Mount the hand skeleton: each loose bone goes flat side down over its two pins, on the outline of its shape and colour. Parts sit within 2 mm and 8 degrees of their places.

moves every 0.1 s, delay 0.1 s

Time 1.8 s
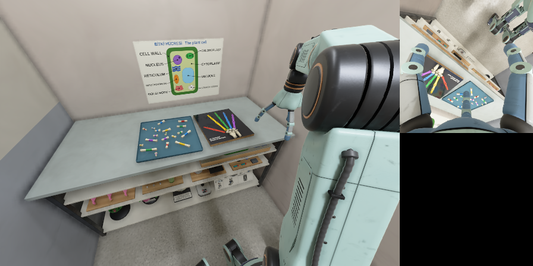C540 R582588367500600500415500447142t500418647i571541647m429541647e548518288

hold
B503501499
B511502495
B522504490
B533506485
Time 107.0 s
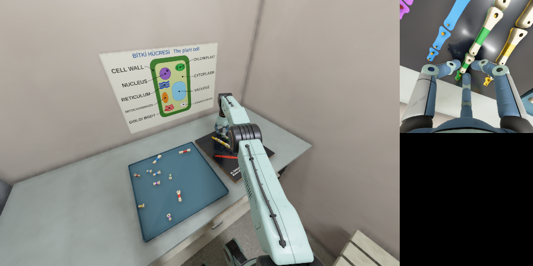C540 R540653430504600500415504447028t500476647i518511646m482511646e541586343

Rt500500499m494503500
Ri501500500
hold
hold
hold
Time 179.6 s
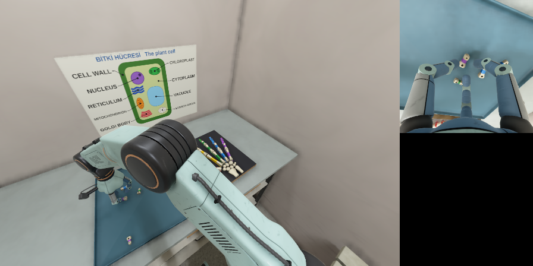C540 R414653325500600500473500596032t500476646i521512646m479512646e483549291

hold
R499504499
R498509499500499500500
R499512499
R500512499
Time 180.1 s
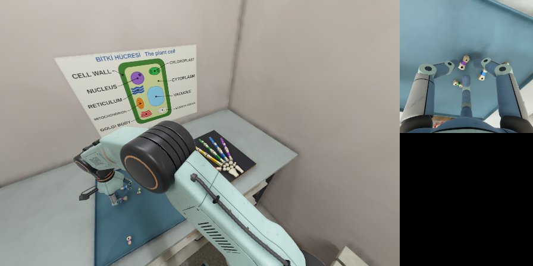C540 R414654325500600500472500596032t500476646i521512646m479512646e483550292

R500509500
R500505501
R500503500
hold
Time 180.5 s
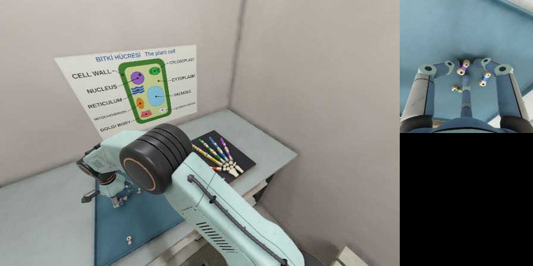C540 R414658325500600500472500596032t500476646i521512646m479512646e482552292

hold
Rt500511500i490494500m509494500
R500500500
Rt500506500i495497500m505497500
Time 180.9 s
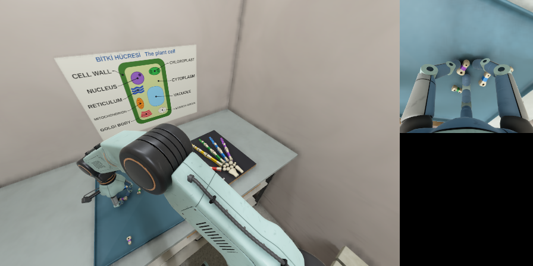C540 R414658325500600500472500596023t500482646i517510647m483510647e481552292

R500501500t500501498i497498497m504498497
Rt500502498i497498497m505497497
Rt500505498i495497497m506496497
Ri496498499
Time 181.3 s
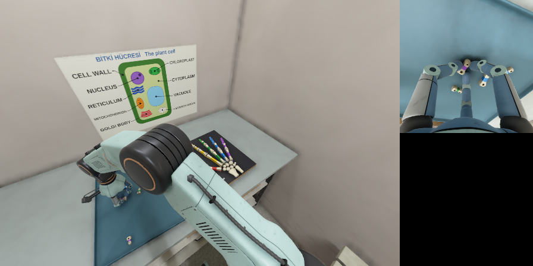C540 R414658325500600500472500596017t500483646i513508645m486509646e482552292

hold
R500499500
R500496500i498497499m502496499
R500491500i500496500m499498501
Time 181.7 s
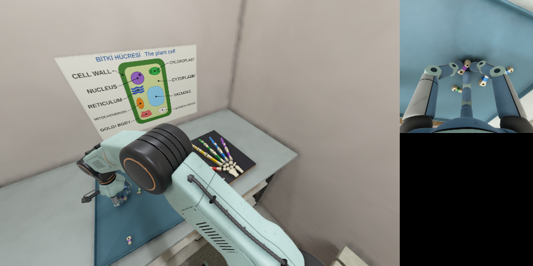C540 R414658325500600500472500596013t500484646i512509646m489508645e482552292

R500488500m498498501
R500489500
hold
hold
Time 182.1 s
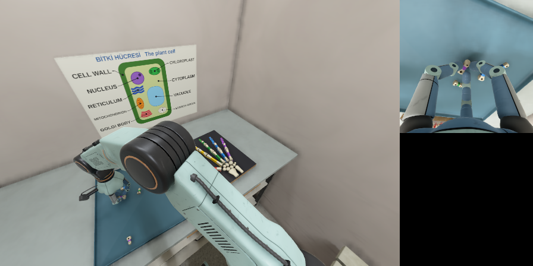C540 R414654325500600500472500596014t500484646i512508646m488507646e483549291

hold
R506488504500502500500
R513476509500505500500
R525474518500509500500
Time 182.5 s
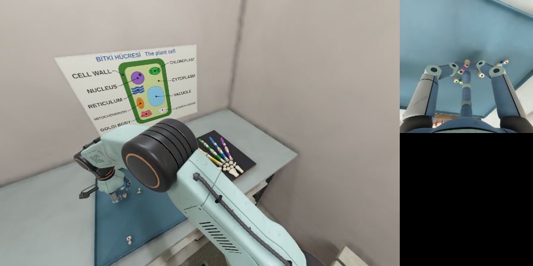C540 R417649327500600500476500597014t500484646i512508646m488507646e486546291

R536481526500512500500
R546488532500515500500
R550493535500517499500
R553496537500519499500
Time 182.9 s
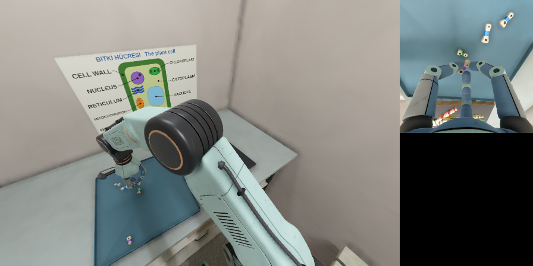C540 R435642340500600500497500600014t500484646i512508646m488507646e497538295

R554499538500519499500
R553500538500519499500
R553500538500519499500
R554500538501519499500t500506498i499496499m499497500
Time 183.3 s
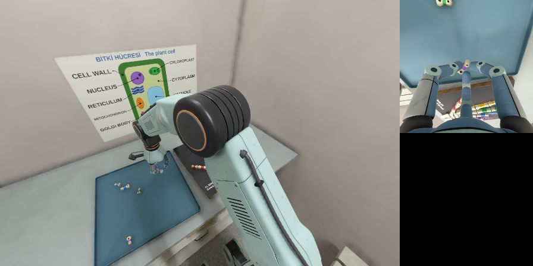C540 R456642354500600500523500597014t500484646i512508646m488507646e506535299

R554500537501518499500t500505498i500496499m499498500
R552500537500518499500
R553501538500519499500t500504498
R552501537501518499500i500497499
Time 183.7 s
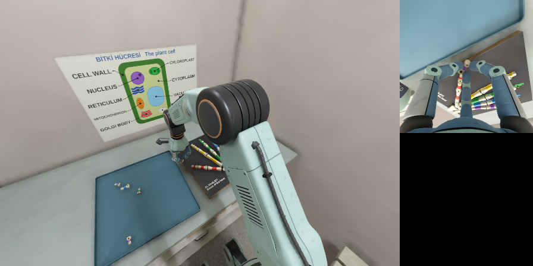C540 R480642371501600500549500587014t500484646i512508646m488507646e515534305

R552500536501518499500t500505498i499496499
R552500537500518499500i500497499
R554501538500518499500
R553503537500518499500
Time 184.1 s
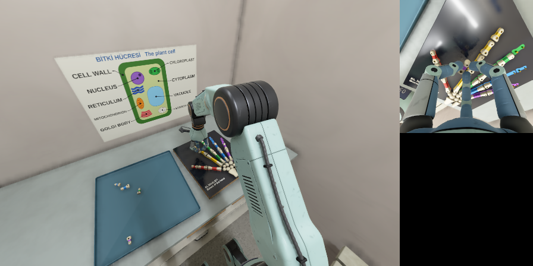C540 R506642389502600499574499567014t500484646i512508646m488507646e525539315

R553504537501519499500
R551506537501518499500i499496499
R549507535500517499500t500506497m500497499
R542508529500514499500
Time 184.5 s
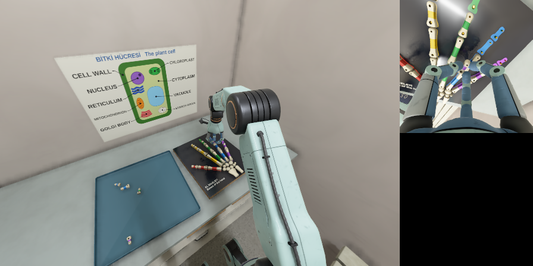C540 R529645405502600498589499545013t500484646i512507646m488507646e534548325

R534509524500512499500t500504498m499498500
R522509516501508499500i500497499
R513509509501504499500
R506506504
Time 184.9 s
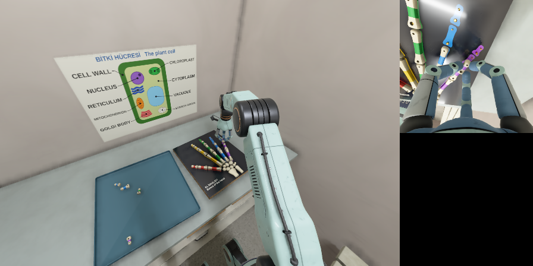C540 R540649412503600498595498533014t500484646i512508646m488507646e539556331

R501503501t500505498
R499502500
hold
hold
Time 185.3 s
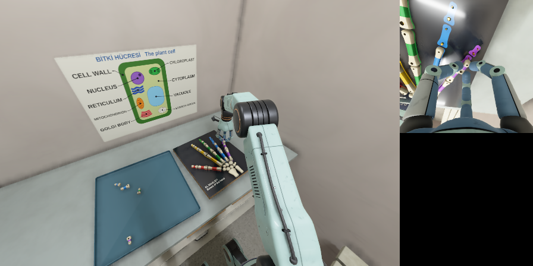C540 R540650412503600498595498533014t500484646i512508646m488507646e539557332

hold
R500501502498501500500
R501503504496501499500
R501505503
R500506501499500500500
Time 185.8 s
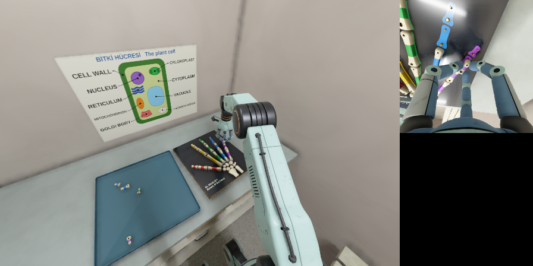C540 R540650413504600495595498532014t500484646i512508646m488507646e539561334

R499506500
R499506500
R500505500
R500504500
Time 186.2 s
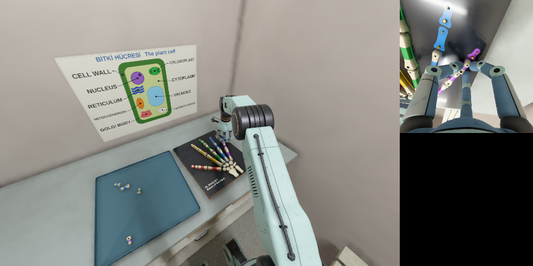C540 R540653413504600494595498532014t500485646i512508646m488507646e539562335

R500503500
Rt500503499
Rt500504498
Ri499496499m500497499
Ri499497499m500498499
R500501499t500501500i500499500m500499500
Rt500499500i501501500m499501500
